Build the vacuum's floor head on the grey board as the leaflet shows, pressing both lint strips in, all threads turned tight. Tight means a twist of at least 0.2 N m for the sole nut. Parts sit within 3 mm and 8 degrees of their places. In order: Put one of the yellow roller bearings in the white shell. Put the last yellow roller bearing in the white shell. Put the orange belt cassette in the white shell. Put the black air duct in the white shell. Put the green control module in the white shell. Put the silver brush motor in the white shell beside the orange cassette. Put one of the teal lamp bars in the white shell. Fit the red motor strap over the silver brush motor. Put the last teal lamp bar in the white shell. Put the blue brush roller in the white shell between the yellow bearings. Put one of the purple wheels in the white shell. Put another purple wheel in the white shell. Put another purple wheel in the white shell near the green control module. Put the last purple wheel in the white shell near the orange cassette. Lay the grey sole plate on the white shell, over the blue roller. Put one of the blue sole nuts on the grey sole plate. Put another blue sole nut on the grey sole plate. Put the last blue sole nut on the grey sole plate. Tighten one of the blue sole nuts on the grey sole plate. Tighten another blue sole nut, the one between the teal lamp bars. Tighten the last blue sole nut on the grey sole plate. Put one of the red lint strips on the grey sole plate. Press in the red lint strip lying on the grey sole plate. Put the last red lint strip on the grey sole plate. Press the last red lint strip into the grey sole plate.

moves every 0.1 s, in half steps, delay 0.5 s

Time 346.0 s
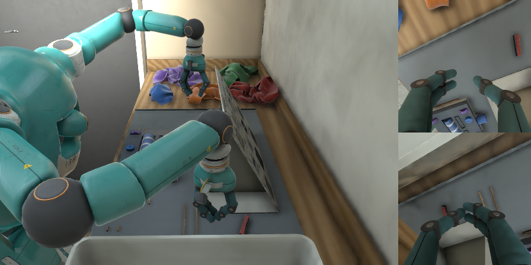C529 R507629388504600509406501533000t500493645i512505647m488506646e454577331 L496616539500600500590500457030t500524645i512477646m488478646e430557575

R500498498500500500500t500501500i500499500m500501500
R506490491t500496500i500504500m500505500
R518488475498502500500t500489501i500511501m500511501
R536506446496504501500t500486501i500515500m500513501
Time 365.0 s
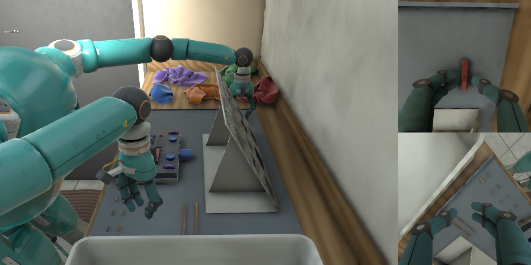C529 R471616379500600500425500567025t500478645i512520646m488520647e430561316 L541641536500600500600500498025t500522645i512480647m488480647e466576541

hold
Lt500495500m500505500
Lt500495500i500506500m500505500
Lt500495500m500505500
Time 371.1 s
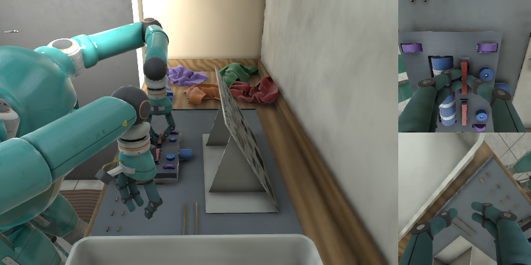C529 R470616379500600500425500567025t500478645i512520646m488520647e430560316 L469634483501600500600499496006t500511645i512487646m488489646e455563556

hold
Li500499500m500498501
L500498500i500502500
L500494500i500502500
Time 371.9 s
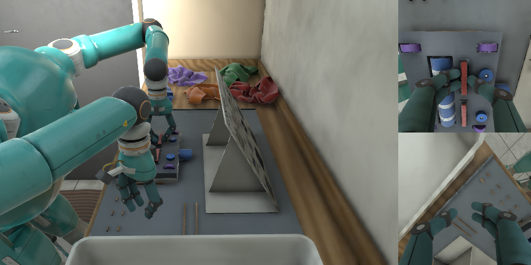C529 R471616379500600500425500567025t500478645i512520646m488520647e430560316 L469634483501600500600499496012t500513645i512484647m488486646e456564556

Lt500501500
hold
Lt500496500i500504500m500503500
L500498500t500495500i500505500m500504500
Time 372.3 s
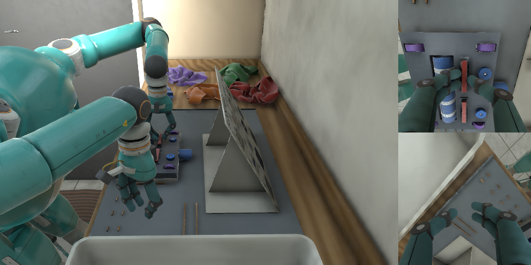C529 R471616379500600500425500567025t500478645i512520646m488520647e430560316 L469632483500600500600500497012t500514645i512486647m488486646e455562556

Lt500495500i500505500m500504500
L500498500t500495500i500505500m500504500
Lt500495500i500505500m500504500
L500502500t500495500i500505500m500504500
L500506500m500504500
L500508500t500497499i500503499m500502500
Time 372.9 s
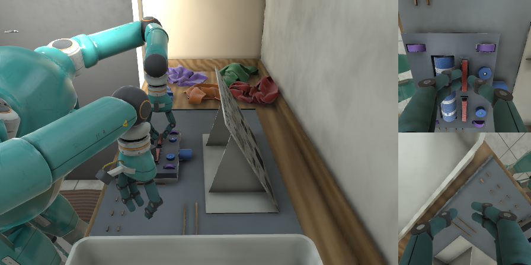C529 R471616379500600500425500567025t500478645i512520646m488520647e430560316 L469631483500600500600500497008t500513645i512488647m488488646e455562556

L500510500t500487494i500510496m500509496
L500514500t500477486i500518491m500517491
L500516500t500474483i500521489m500520489
L498520502t500479487i500516492m500517492
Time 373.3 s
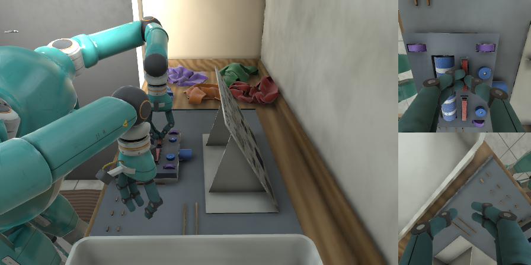C529 R471616379500600500425500567025t500478645i512520646m488520647e430560316 L469631483500600500600500497000t500507646i512494647m488492646e455562556

L496522501t500483490i500511494m500514493
L498522500t500487492i500507496m500511495
Lt500490495i500505498m500508497
Lt500495498i500502499m500505499
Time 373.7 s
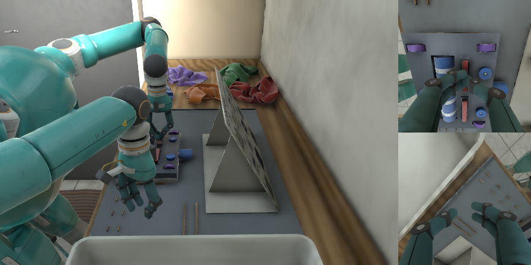C529 R470616379500600500425500567025t500478645i512520646m488520647e430560316 L469632483501600500600499497000t500504645i512498645m488495646e455562556

Lt500497499i500500501m500503500
hold
L498514500t500500499i500496501m500500501
L502506500t500506500i500490502m500494501
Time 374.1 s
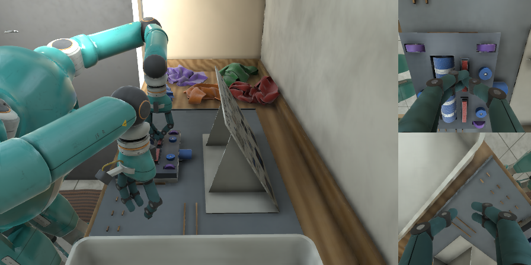C529 R470616379500600500425500567025t500478645i512520646m488520647e430560316 L469632483501600500600499496000t500504644i512499645m488494645e455563557

L502500500500500502500t500511501i500485502m500490502
L502496500m500490501
L500494500t500507501i500487503m500494501
Li500494501
L500502500i500498500
L500504500i500501500
L500508500
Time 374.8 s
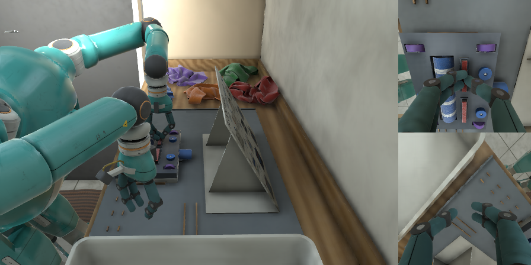C529 R471616379500600500425500567025t500478645i512520646m488520647e430560316 L469632483500600500600500496000t500510645i512495644m488490646e455563556

L500510500
L500512500
L500512500
L500508500
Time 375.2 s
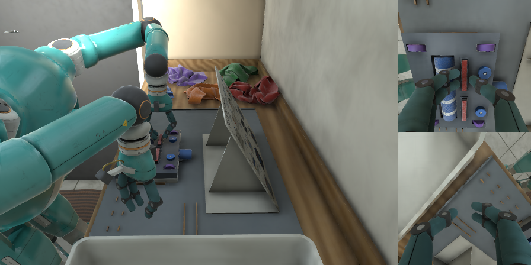C529 R471616379500600500425500567025t500478645i512520646m488520647e430560316 L469631483500600500600500496016t500517646i512483647m488484647e455563556

hold
hold
Lt500495500i500505500m500505500
hold
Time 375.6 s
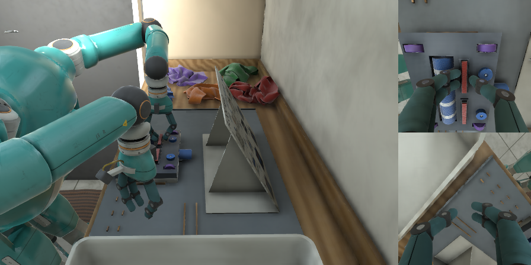C529 R471616379500600500425500567025t500478645i512520646m488520647e430560316 L469633483500600500600500496015t500517646i512484647m488484647e455564556

Lt500495500i500501500m500506500
Lt500499499i500502499m500501499
Lt500496498i500505498m500503498
Lt500495498i500506498m500504498
Lt500495498
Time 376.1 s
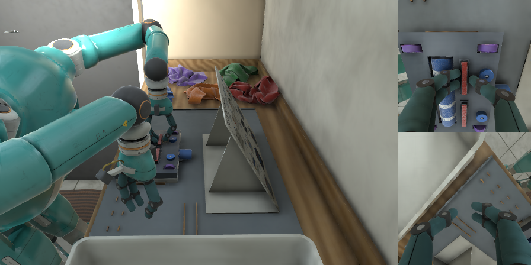C529 R471616379500600500425500567025t500478645i512520646m488520647e430560316 L469634483500600500600500496014t500516646i512485647m488485647e455564556

hold
Lt500495498m500504499
Lt500494497i500505498m500505498
Lt500493497i500506498
Lm500506498
L500498500t500493497
L500496500
L500492500
L500490500
Li500506498
Lt500500501i500502500m500501500
L502502500i500501500
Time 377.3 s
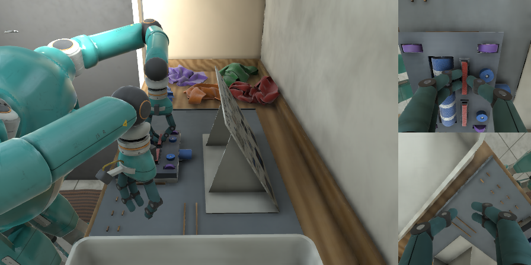C529 R471616379500600500425500567025t500478645i512520646m488520647e430560316 L469634483500600500600500496006t500512645i512488646m488489646e455564556

Lt500501501m500501500
L502488500t500502500i500499500m500498500
L502466500500498500500t500512502i500490502m500489502
L505440513500490500500t500523503i500479502m500478502
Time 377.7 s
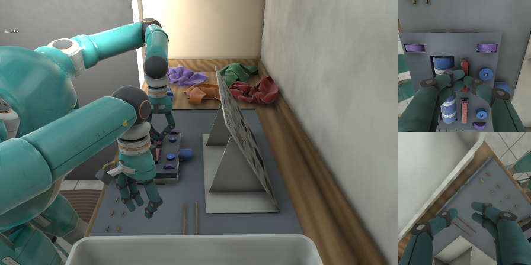C529 R471616379500600500425500567025t500478645i512520646m488520647e430560316 L469632483500600500600500496000t500506642i512492645m488493645e455563557

L512418537500478500500t500524502i500477501m500477501e465452531
L523420566500466500500e443454545
L531442593500456500500e430474557
L538468610500452500500e424488559
L542486618500450500500
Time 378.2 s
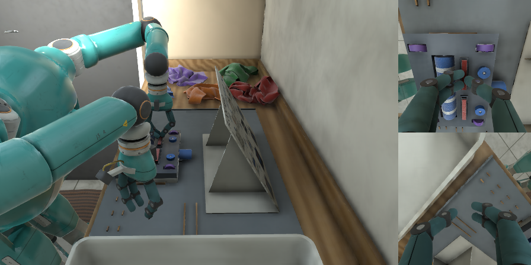C529 R471616379500600500425500567025t500478645i512520646m488520647e430560316 L469629484500600500600500497003t500510644i512490646m488490645e455562557

L541498615502450502500m500499500
L539504613502452500500
L537508604502458498500
L530512588502464500500
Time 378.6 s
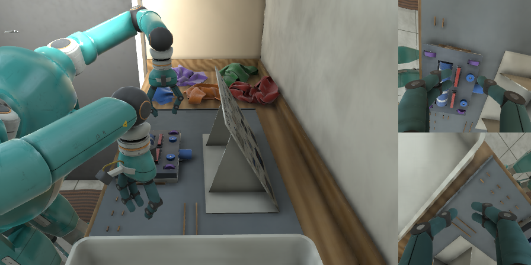C529 R471616379500600500425500567025t500478645i512520646m488520647e430561316 L473613497500600500598500521048t500533646i512468647m488469647e443553566

L523516564500472500500
L515522542500480498500
L509520524502488498500
hold
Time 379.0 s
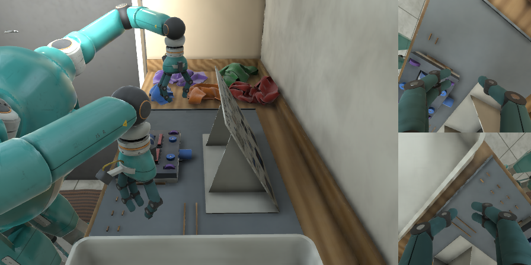C529 R471616379500600500425500567025t500478645i512520646m488520647e430560316 L481612523500600500583501556050t500534646i512467647m488467647e428553576

hold
hold
hold
hold
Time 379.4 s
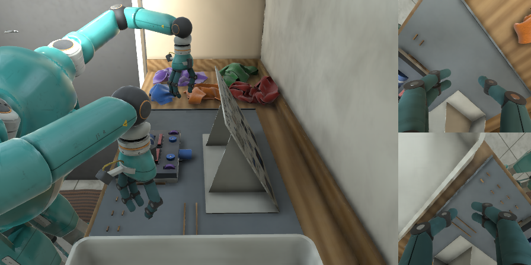C529 R471616379500600500425500567025t500478645i512520646m488520647e430560316 L486615538500600499569501573050t500534646i512467647m488467647e422555578

hold
hold
hold
hold
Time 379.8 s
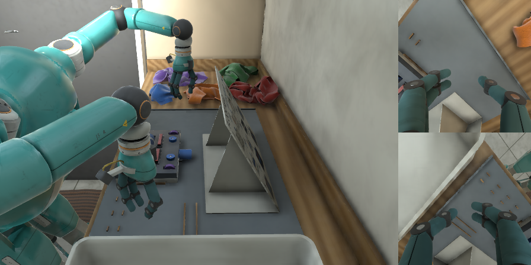C529 R471616379500600500425500567025t500478645i512520646m488520647e430560316 L486616539500600500567500574050t500534646i512467647m488467647e422555579

hold
hold
hold
hold
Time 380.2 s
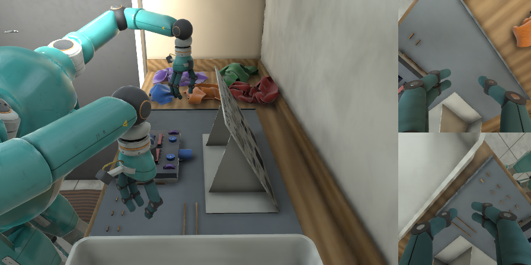C529 R471616379500600500425500567025t500478645i512520646m488520647e430560316 L486616539500600500567500574050t500534646i512467647m488467647e422555579

hold
hold
hold
hold
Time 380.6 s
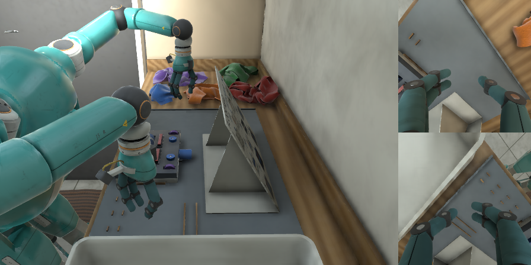C529 R471616379500600500425500567025t500478645i512520646m488520647e430560316 L486616539500600500567500574050t500534646i512467647m488467647e422555579

done
